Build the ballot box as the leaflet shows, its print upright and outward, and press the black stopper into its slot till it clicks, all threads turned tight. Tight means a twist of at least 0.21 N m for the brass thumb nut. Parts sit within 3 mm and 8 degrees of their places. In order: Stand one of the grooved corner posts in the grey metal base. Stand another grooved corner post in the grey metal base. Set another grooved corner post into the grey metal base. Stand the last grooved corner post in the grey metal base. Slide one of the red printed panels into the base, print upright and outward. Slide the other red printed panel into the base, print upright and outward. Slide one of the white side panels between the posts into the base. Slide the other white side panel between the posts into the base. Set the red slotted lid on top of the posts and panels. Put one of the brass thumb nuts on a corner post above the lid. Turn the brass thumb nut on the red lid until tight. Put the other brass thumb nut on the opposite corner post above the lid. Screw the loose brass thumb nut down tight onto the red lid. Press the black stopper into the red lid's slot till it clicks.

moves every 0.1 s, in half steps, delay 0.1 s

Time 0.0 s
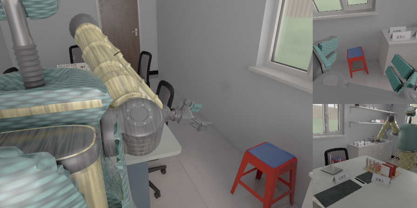C524 R555627490592525530520536409112e425520482

hold
R491498509498496501500e510484497
R481498524496490502500e528462494
R466496543496480505500e555434489
R451496560494472506500e582412484
R433494579492464506500e568416475
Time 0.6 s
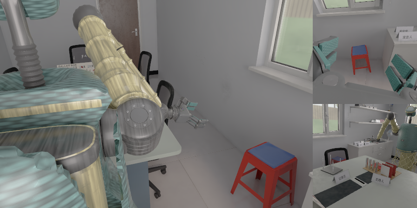C524 R549627496588528538528534410112e431512481

R419492595489456506500e531438468
R405490598488448507500e503452462
R394488595487446505500e496454459
R385488586485446506500e500452457
R380490577484444504500e505452459
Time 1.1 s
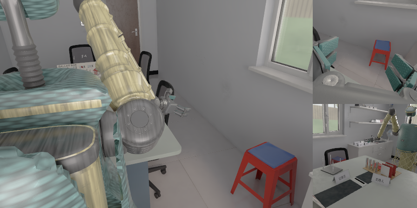C524 R525625521564537567562526426112e438496472

R375490567483442502500e511452460
R369490556482442500500e517452459
R364488543482442500500e520452457
R362488530483440498500e525452457
R360488518482438496500e530452459
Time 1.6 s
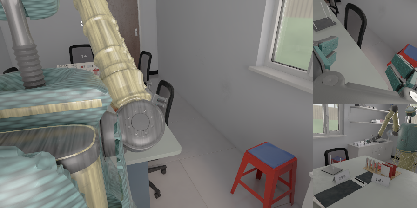C524 R491622537525550583591517462112e438484461

R358486505481438494500e529454457
R359484491482436492500e522456456
R361484477483436489500e529458457
R369484466484436488500e543458461
R383484458486440487500e552460466
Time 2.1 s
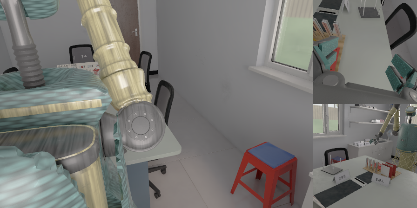C524 R454618536484562577599506515112e441473448

R403486459490448490500e552466475
R422488464491458491500e548474484
R445492473494470492500e540482490
R464494483495480496500e529488496
R481498490497488499500e521494500
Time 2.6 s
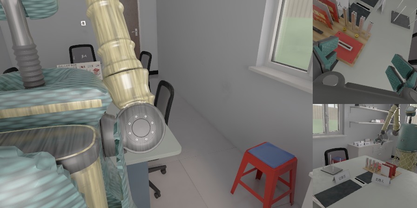C524 R432615527465570562587500550112e450466441

Re513498502
hold
hold
hold
B500500496
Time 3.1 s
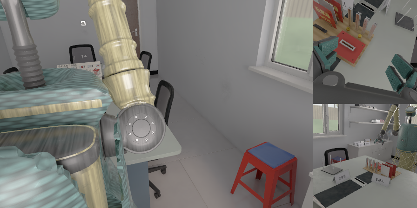C524 R431615527462570560585500553112e452465441

B500500490
B501500483
B501500477
R502500499 B501500470
B502500464
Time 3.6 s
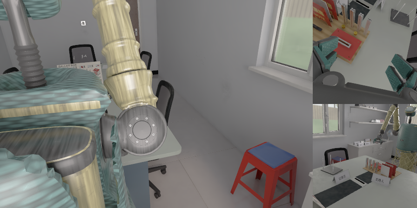C524 R441615527466571562588500548112e456465440

B502500458
B502500452
R502500499 B502500446
B503500441
B503500437
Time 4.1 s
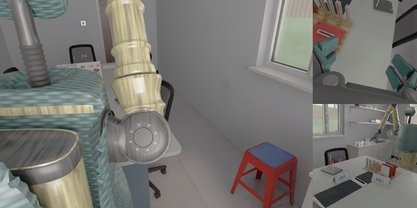C524 R472615523477571567595500532112e471465436

B503500432
B503500428
R502498499 B503500425
B503500422
B503500419
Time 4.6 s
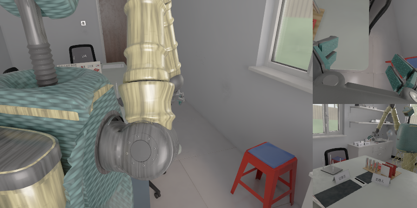C524 R520615507497571571600500503112e496465422

B504500417
B504500416
B504500414
B504500414
B504500414
